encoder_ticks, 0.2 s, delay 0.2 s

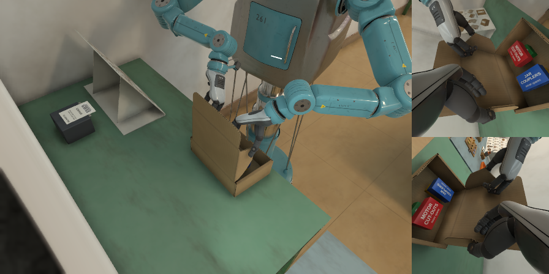R joints 70 19 -88 108 25 -75 32, 470 5 194, 37 -28 -88, 60 80 0, 27, tips 15 21 124, 21 60 123, 4 67 124. L joints 51 50 -57 108 62 -51 -38, 508 177 193, 46 10 -88, -20 98 0, 36, tips 14 -13 125, 21 -61 123, 4 -69 124. Torso joints 410. Base. Camera 1000 457 849, -51 -43 -74, -66 75 2
2850,2261,1045,3280,2333,1190,2408,27,15,21,124,21,60,123,4,67,124,2625,2615,1399,3274,2759,1469,1612,36,14,-13,125,21,-61,123,4,-69,124,410,0,0,2048

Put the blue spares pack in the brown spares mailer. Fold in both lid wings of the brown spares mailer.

2847,2231,1048,3256,2325,1167,2425,31,15,24,125,21,70,126,4,70,126,2618,2599,1398,3293,2698,1453,1683,24,15,-25,124,21,-70,126,4,-70,126,410,0,0,2048
